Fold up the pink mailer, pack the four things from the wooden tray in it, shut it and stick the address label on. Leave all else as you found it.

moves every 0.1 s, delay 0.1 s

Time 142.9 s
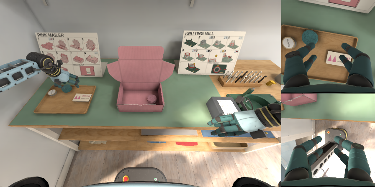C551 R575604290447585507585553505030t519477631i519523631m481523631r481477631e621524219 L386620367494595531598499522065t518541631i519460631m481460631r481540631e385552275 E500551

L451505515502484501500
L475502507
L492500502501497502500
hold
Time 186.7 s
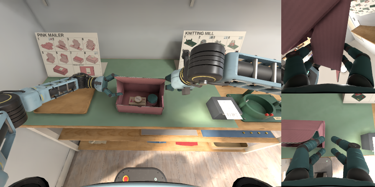C551 R537578329502590544600499497014t519485631i519515631m481515631r481485631e606544285 L473605348599508489514437577063t518540631i519461631m481462631r481541631e400568287 E500551

R458478507480499501500e454479532
R446489504488500500500e449476529
R439496503493500500500
R436502504496500500500
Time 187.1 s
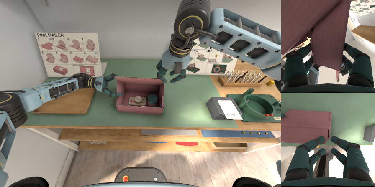C551 R522571331501598521600499498014t519485631i519515631m481515631r481485631e589537296 L473605348599508488514438577063t518540631i519461631m481462631r481541631e400568287 E500551

R435506506498500501500
R435510508499500501500
R438513507
R452517498502500501500
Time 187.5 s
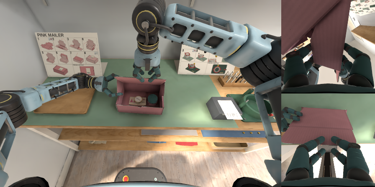C551 R500573333501599517600499498014t519485631i519515631m481515631r481485631e568536302 L474605347599508488514437577063t518540631i519461631m481462631r481541631e400568287 E500551

R469521488505500501500
R485524482508500501500
R495524481511500501500
R500526484512500501500t499499501
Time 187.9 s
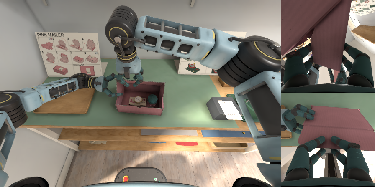C551 R489580330501597523600499498012t519486630i519515631m481515631r481485631e564537302 L474606347599508488514437576063t518540631i519461631m481461631r481539631e401568287 E500551

R501528488513499501500t499498502 Lm500516498r500484498
R501530493515500500500t499497502
R501531497516500499500
R501531501515500499500t500496502
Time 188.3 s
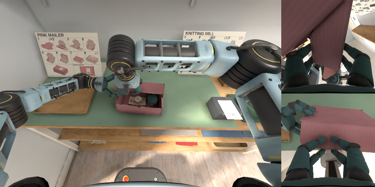C551 R489589327501592539600500498012t519487630i519514630m481515631r481485631e565539303 L474606348599507488514437576062t518540631i519461631m481461631r481539631e401568287 E500551

R501530504514499500500i500501501
R502528508514499500500
R502527512514500500500
R502524517514500500500
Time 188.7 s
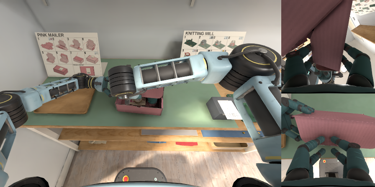C551 R489598329501583555600499498014t519484632i519513630m481515631r481485631e564542303 L473606348599507489514437576062t518540631i519462631m481462631r481539631e401568287 E500551

R502521520512500500500t500501499i500503502
R502516522511500500500 Lm500514499r500483498
R503512523510500500500i500504502
R503507522507499500500i500504502
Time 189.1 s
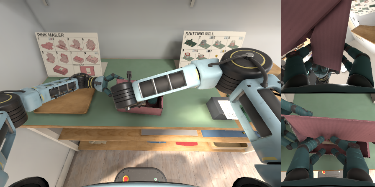C551 R489605336502575566600499498013t519484631i519513631m481515631r481485631e562545304 L474605348599507489513437577062t518540631i519462631m481462631r481540631e401568287 E500551

R502504520505499501500t500501500
R502501517i500504501
R502498511
R501496496499500500500
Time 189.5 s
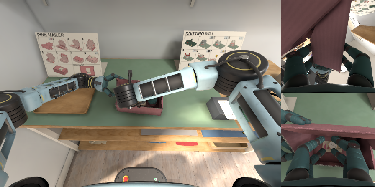C551 R489606343501571571600500498014t519485631i519515632m481515631r481485631e562545304 L473605348599507489513438577062t519540631i519462631m481463631r481540631e400568287 E500551

R501494481496500500500i500503501
R500489472494500500500
R501483471493500500500
R500481476493500500500i500501500
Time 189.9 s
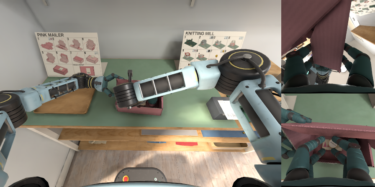C551 R489604337501574567600500498015t519485631i519517632m481515631r481485631e563544303 L473605348599507489514438577062t519540631i519462631m481463631r481540631e400568287 E500551

R501482482493500500500
R500488490
R501494495i500499500
hold
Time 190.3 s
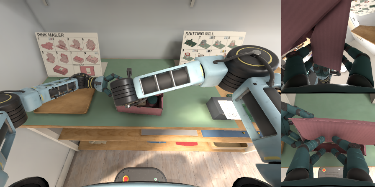C551 R489599332501578562600500498015t519485631i519517632m481515631r481485631e564542303 L473605348599507489514438577062t518540631i519462631m481463631r481540631e400568287 E500551

hold
Ri500499499
hold
Ri500499499 Lt500494500i500508500m500506500r500491500
